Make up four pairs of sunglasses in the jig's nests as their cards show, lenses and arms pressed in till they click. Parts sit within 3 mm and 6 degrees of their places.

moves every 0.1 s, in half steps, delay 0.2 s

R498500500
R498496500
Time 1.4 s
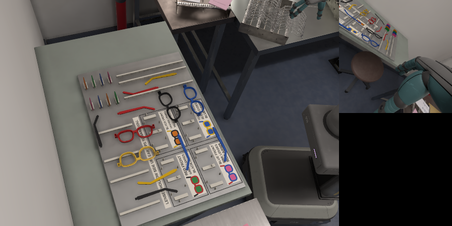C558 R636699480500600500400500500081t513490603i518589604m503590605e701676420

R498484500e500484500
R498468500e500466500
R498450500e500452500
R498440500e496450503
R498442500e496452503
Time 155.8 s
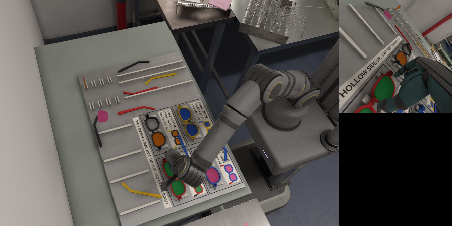C558 R520763359505600501465501594038t513504605i512574606m505536562e575677386

hold
hold
hold
hold
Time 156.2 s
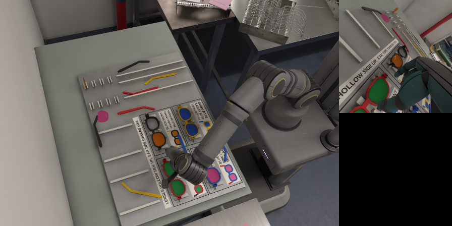C558 R520759359505600501465500594038t513504605i512574606m505536562e576675387

Rt500498500i500503500
Rt500494500i500508500
Rt500489499i500512499
Rt500488498i501511498
Rt500491498
Rt500495499
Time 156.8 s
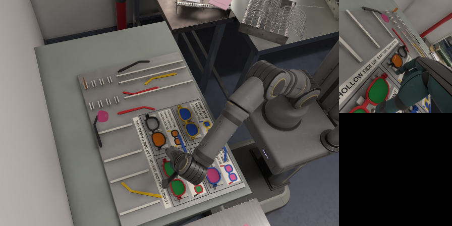C558 R520759359505600501465500594054t513495604i513586605m505536562e576675387

Ri500502500
hold
hold
hold
hold
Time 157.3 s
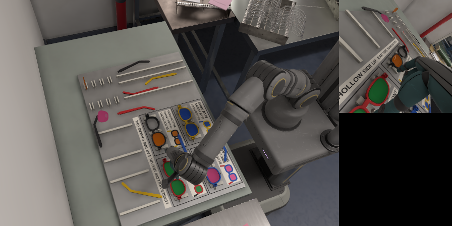C558 R520759359505600501465500594061t513490603i513589604m505536562e576675387

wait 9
R498468500t500508502i500497501
R498436500t500510502i500492502
R498404502t500509501i500491501
R499388504
R492380513498500502500t500503500i500495500
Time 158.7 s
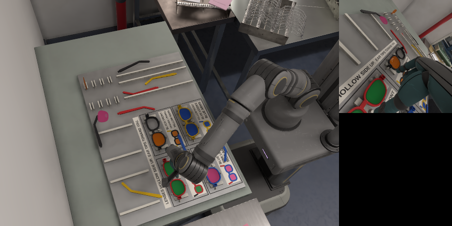C558 R520752359505600501465501594051t513497605i513584605m505536562e578672388

R481384523497500507500
R461412549492500515500t500505501i500494501m500500499
R440442570489500522500t500501500i500498500m501500500
R427470588488502528500t500502500i500498500m501500500
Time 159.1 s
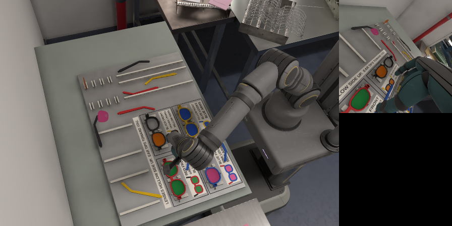C558 R518731362502600499465501594043t513501605i513577605m505536562e584665393

R421488593486502530500t500507500i500492500m500500498
R420496595486502530500t500499500i499500500m499500500
R420500597484502531500t500501500i500498500
R420500595485502533500t500497499i500504499
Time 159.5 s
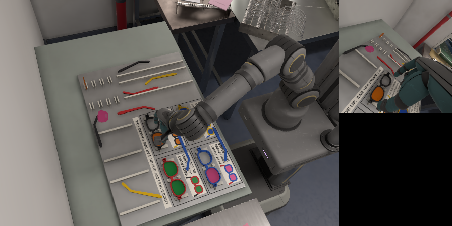C558 R506726375487599493465502594038t513505605i513573606m506536562e586662399

R420500597485502533500m500500501e502496526
R422502595487502532500
R420502595487502532500
R419502593485502533500
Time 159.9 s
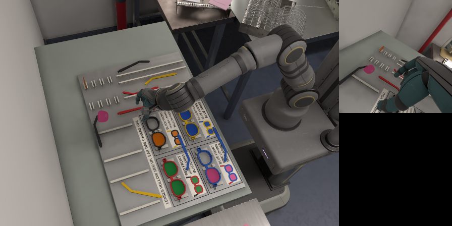C558 R489726394466592483466505594039t513504604i513574605m505536562e586661406

R420502595484502531500
R419502593484502531500
R418502596487502532500
R417502594485502533500
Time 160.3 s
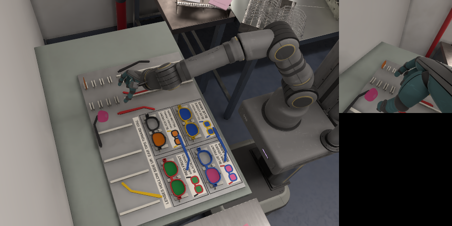C558 R476726409450583476466506594040t513503604i513575605m505536563e583662410

R418504596485502533500
R419506593485502533500
R419510593487502532500
R422528587486502530500
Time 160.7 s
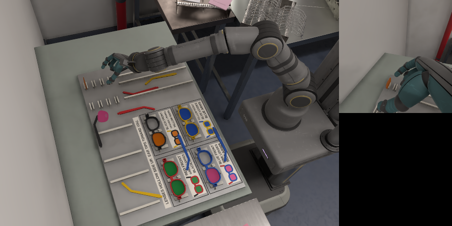C558 R460726426435570470466508594040t513503604i513575605m505536563e576669417

R431552577488502528500
R452586554491502520500
R472608529496500511500
R485612508
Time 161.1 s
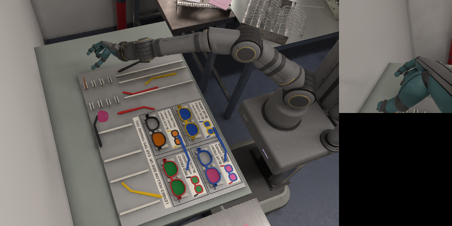C558 R445732444422552465465510593040t513503604i513575605m505536563e565686422

R492600499e467584440
R496578499e477570459
R498556500e486554474
R500532500e494530487
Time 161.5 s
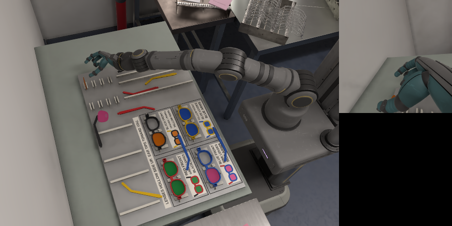C558 R442751446421549464464510593040t513503604i513575605m505536563e558700413

Re497514492
hold
R500500502
hold
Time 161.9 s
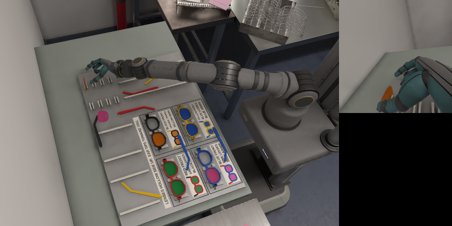C558 R442757446420549464464510593040t513503604i513575605m505536563e557704411

R498504500
R491522493500498498500
R480540491
R478542491498498498500
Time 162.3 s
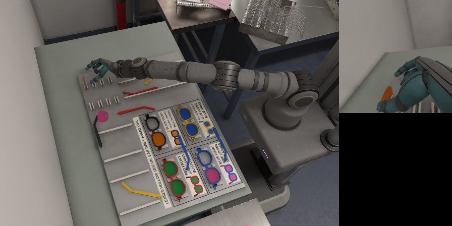C558 R442757446420549464464510593040t513503604i513575605m505536563e557704411

R481534495498500498500
R487522496
R490514500
hold
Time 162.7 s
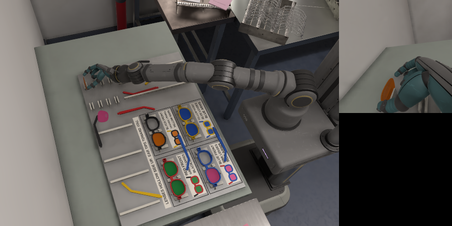C558 R439765444422550463464511592040t513503604i513575605m505536563e557712418

hold
hold
hold
hold
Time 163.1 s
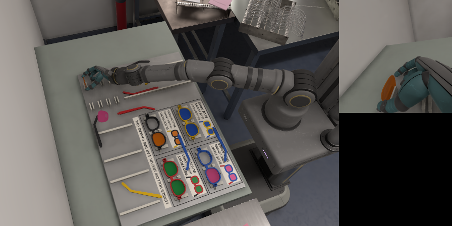C558 R438766444422550463464511593040t513503604i513575605m505536563e557716422

hold
R502498498
hold
hold
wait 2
